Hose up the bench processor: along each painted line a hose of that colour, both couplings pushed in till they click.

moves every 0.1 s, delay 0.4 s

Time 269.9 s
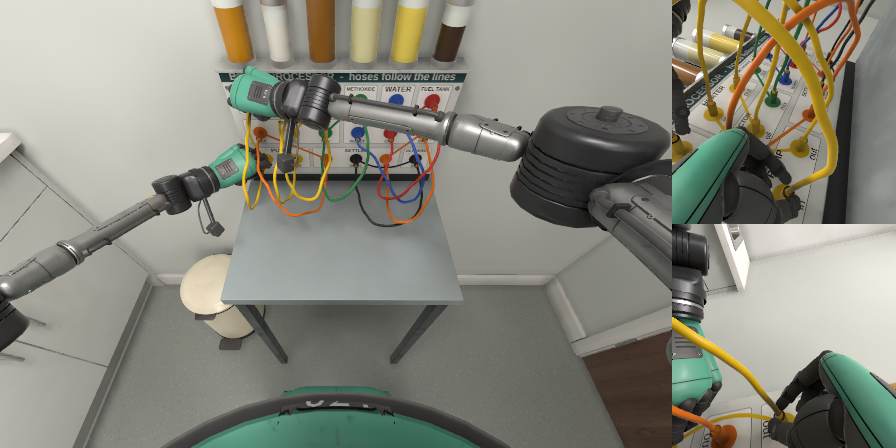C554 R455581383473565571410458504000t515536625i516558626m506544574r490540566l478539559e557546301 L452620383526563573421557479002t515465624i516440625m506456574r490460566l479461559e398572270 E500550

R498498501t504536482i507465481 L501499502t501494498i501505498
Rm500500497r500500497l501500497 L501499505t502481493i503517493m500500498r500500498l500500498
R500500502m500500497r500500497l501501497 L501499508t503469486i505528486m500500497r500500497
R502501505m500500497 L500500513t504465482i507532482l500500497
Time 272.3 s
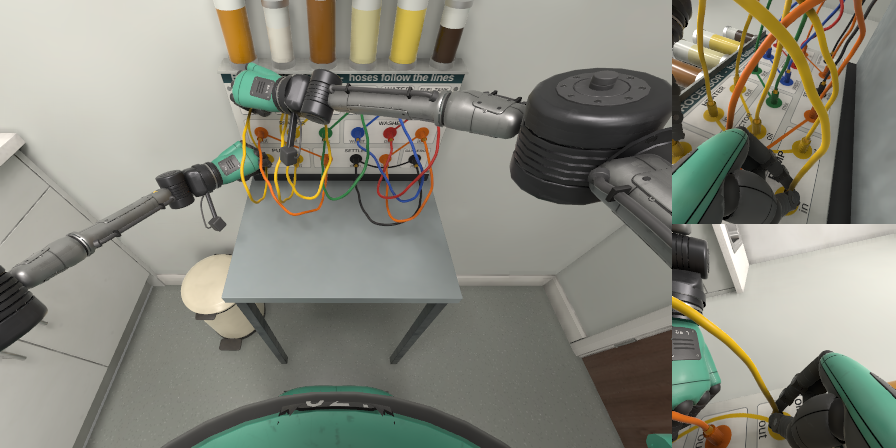C553 R454580387472565571410457503000t516539624i517556626m506545563r490543556l478542551e554540305 L453620387527563573420557481000t516462624i517446625m506455563r490458556l478458551e401572276 E500550

Rt499490501i499510501m500500502 Lt499508500i498489501m500501506r500500502l500500502
Rt500497500i499505500m500500502r500500502l500500502 Lt500503500i499496500m500500504r500500502
R502499498i500501500m500500502 L500498499i500501500m499500503r500500502l500500502
R510491487i500498500m500500502 L494492489r500500502l500500502
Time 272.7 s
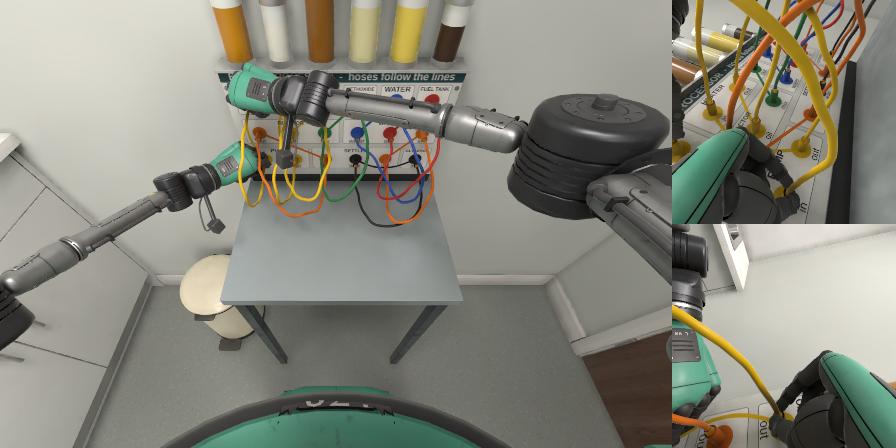C554 R454580385472565571410457504003t515534624i516559625m506544570r490540563l479539556e555543302 L452620385526563573421557480003t515467624i516441624m506456571r490460563l479461556e399572272 E500550

R521480476t500501500m500500502 L487486479
R531473468 L481484473
R537472465 L480485473m500500499
R539475466 L478488474
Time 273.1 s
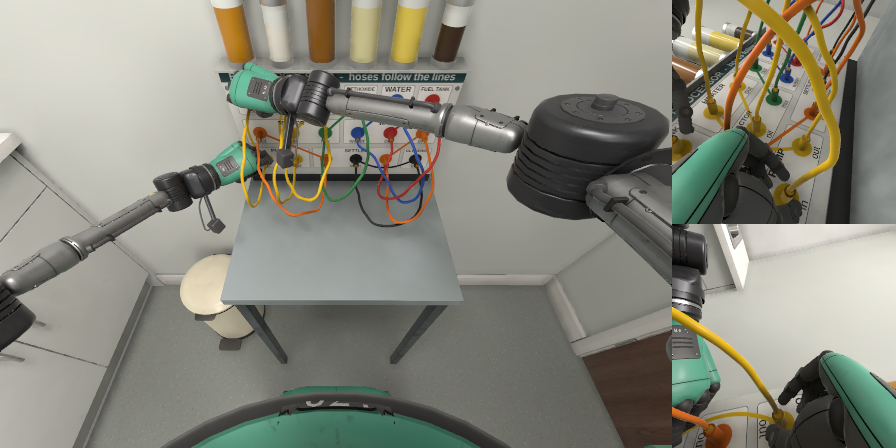C554 R454580384473565571410458504012t515528624i515566625m506544572r490540566l479539559e558544301 L452619385526563573421557479011t515472624i515435625m506457576r490460565l478461558e397571271 E500550

R539475467 L478489476m500500498
R539476467 L478489476
R539475466 L477488476
R538475467 L473488476
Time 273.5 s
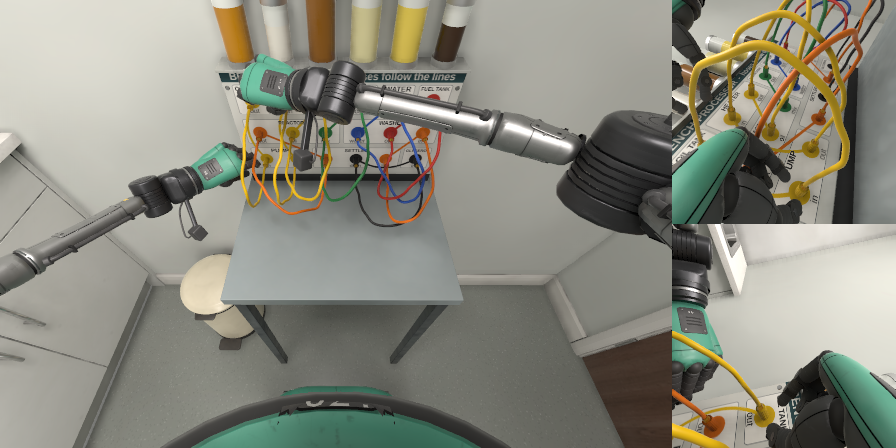C554 R467570372473564571410457504010t515529624i515565626m507544574r490540566l479539559e578545297 L445614375526563573420557479010t515471624i515436625m506457576r490460566l478461559e386566261 E500550

R535477469 L468489478
R524485478 L459493485
R512492489 L456497493
R504497497 L468500498
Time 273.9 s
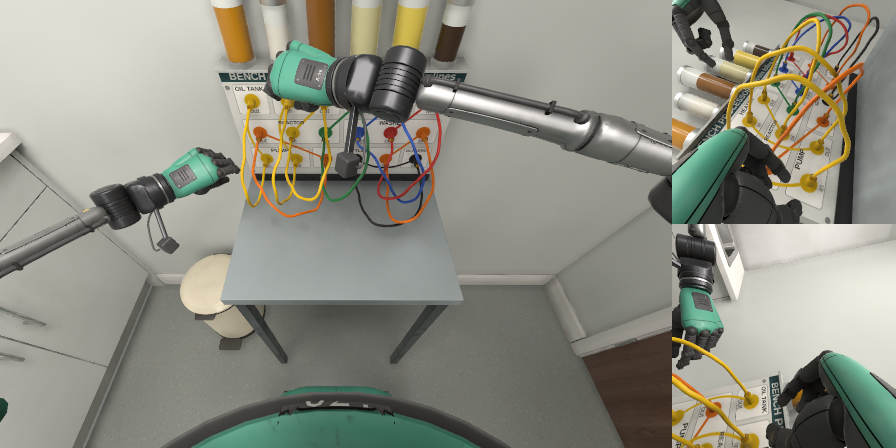C554 R484559357473564571410457504010t515529624i515565626m507544574r490540566l479539559e596541288 L434608364526563573420557479010t515471624i515436625m506457575r490460566l478461559e379560251 E500550

hold
hold
L501499500
hold
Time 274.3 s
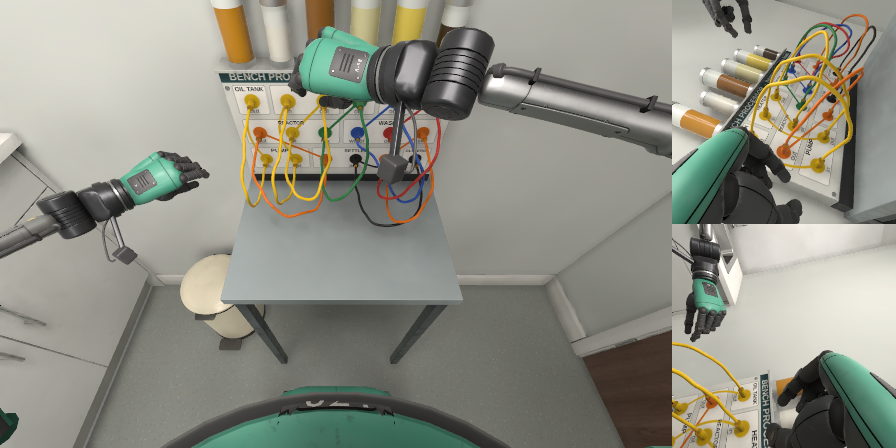C554 R490555351473565571410458504010t515529624i515564626m507544574r490540566l479539559e602538283 L418606360526563573420557479010t515471624i515436625m506457575r490460566l478461559e375555246 E500550

hold
R499500500
hold
hold
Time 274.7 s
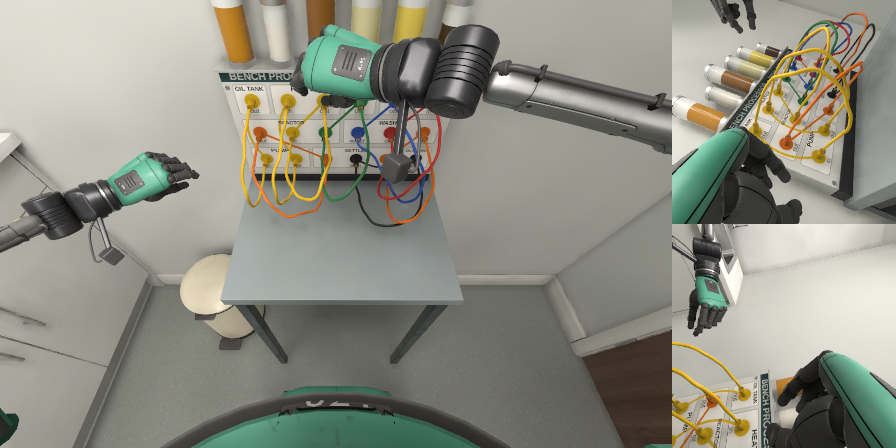C554 R491555351473565571410458504010t515529624i515564626m507544574r490540566l479539559e602538283 L418606360526563573420557479010t515471624i515436625m506457575r490460566l478461559e375555246 E500550

hold
hold
hold
hold
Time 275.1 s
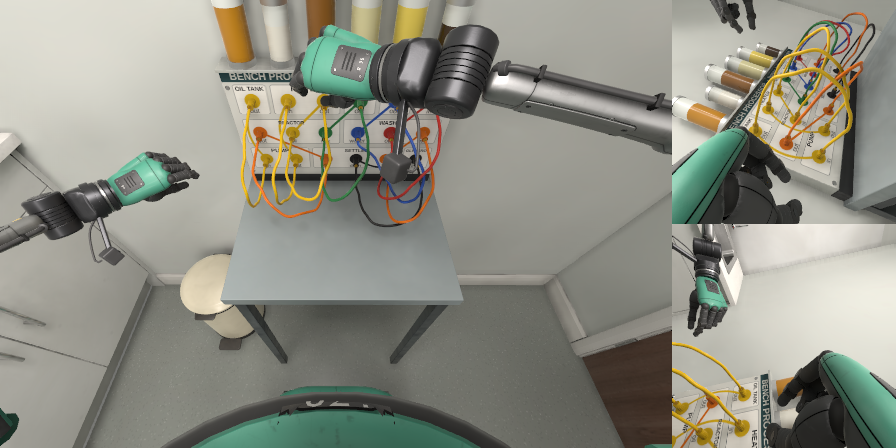C554 R490555351473565571409458504010t515529624i515564626m507544574r490540566l479539559e602538283 L418607360526563573420557479010t515471624i515436625m506457575r490460566l478461559e375555246 E500550

hold
hold
hold
hold
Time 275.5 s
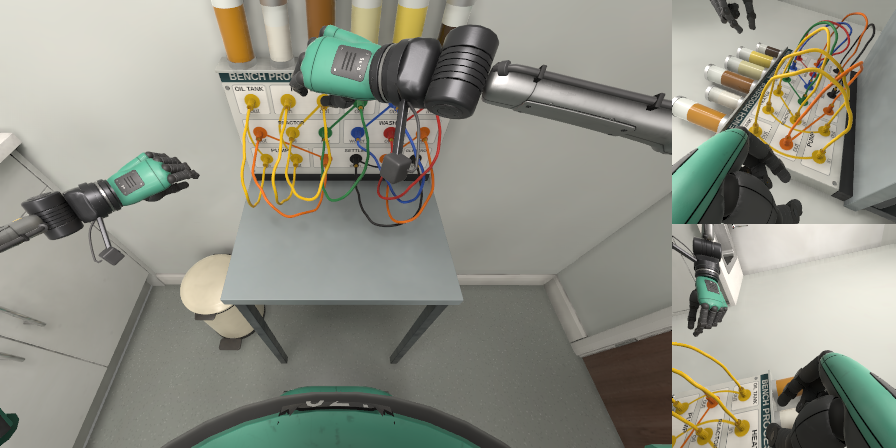C554 R490555351473565571410458504010t515529624i515564626m507544574r490540566l479539559e602538283 L418607360526563573420557479010t515471624i515436625m506457575r490460566l478461559e375555246 E500550

hold
hold
hold
hold
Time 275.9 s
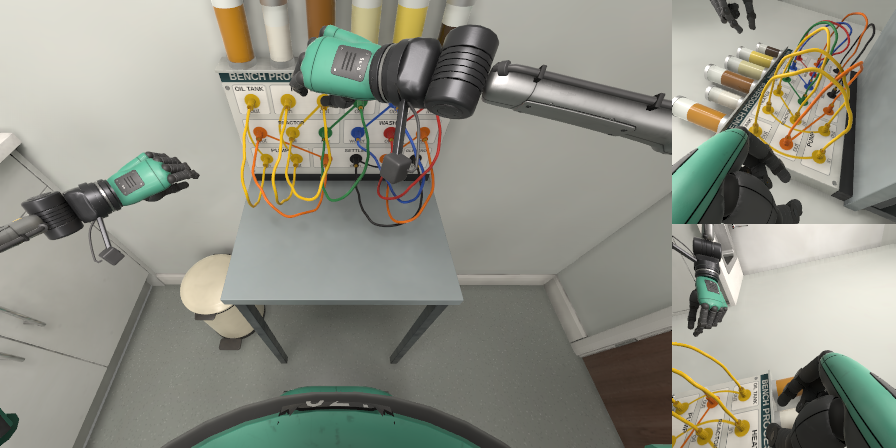C554 R490555351473565571410458504010t515529624i515564626m507544574r490540566l479539559e602538283 L418607360526563573420557479010t515471624i515436625m506457575r490460566l478461559e375555246 E500550

done
